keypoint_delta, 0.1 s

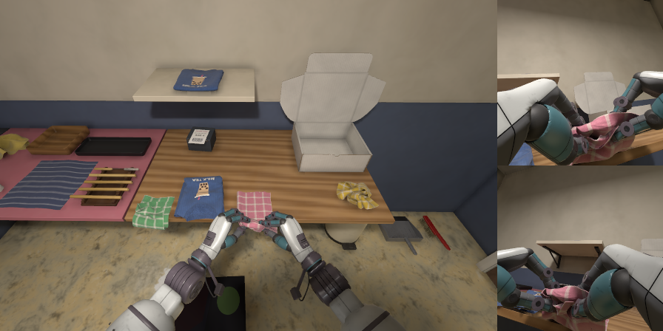R 56 661 413, -65 49 59, -4 -79 61, 0, tips 21 47 155, 29 65 155, 6 61 155. L -15 666 425, 63 49 60, -4 79 -61, 0, tips 22 -46 152, 30 -65 154, 5 -64 153. Base. Head 0 43. Camera 1503, 0 68 73, 100 0 0

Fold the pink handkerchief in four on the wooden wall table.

R500484515500515481500518485t502524492i500490495m500495497 L499485515500517481500520485t501488496i500508497m500503498 B500500500 E499500
